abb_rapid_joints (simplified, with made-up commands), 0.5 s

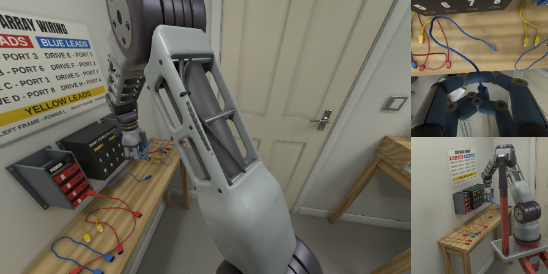R joints -3 29 97 -2 56 57, 836 21 1007, -4 -4 -100, 61 -79 0, 0, tips 18 -4 131, 18 5 131, -18 -22 98, -18 9 124. Torso joints 419. Base. Camera 276 132 1414, 65 -56 -51, -65 -76 0
MoveAbsJ [-3.1,29.4,96.9,-2.5,56.4,56.9], v10, fine, tool0;
g_MoveTo 0.0;
Set_thumb [17.9,-3.5,130.8];
Set_index [18.4,5.0,131.0];
Set_middle [-18.4,-21.8,98.1];
Set_ring [-18.4,8.7,123.5];
Set_torso [418.9];
Set_base [0.0,0.0,0.0];

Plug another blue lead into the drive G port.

MoveAbsJ [-4.6,35.7,104.7,-1.8,40.5,41.4], v300, fine, tool0;
g_MoveTo 0.2;
Set_thumb [18.3,23.4,104.6];
Set_index [18.4,-34.1,89.0];
Set_middle [-18.4,-14.3,125.3];
Set_ring [-18.4,26.7,100.7];
Set_base [-0.1,0.0,0.0];
